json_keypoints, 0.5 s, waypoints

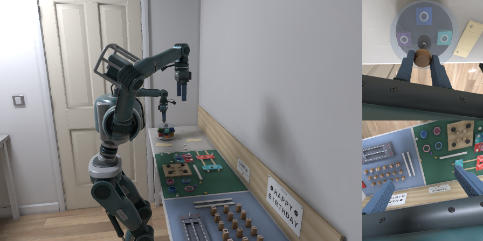R 331 -252 1313, 0 0 -100, 0 100 0, 110. L 352 594 966, 0 1 -100, -26 -97 -1, 30. Base. Camera 97 -1482 1551, 18 94 -27, 98 -19 0
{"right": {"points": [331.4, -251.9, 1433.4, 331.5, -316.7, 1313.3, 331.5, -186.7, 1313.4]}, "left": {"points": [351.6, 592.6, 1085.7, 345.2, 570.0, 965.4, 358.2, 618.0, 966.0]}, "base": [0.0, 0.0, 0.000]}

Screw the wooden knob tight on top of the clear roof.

{"right": {"points": [331.6, -251.6, 1433.3, 331.6, -316.5, 1313.3, 331.6, -186.5, 1313.4]}, "left": {"points": [364.0, 588.9, 1081.6, 361.5, 580.2, 961.5, 366.9, 600.2, 961.7]}, "base": [0.0, -0.1, 0.000]}
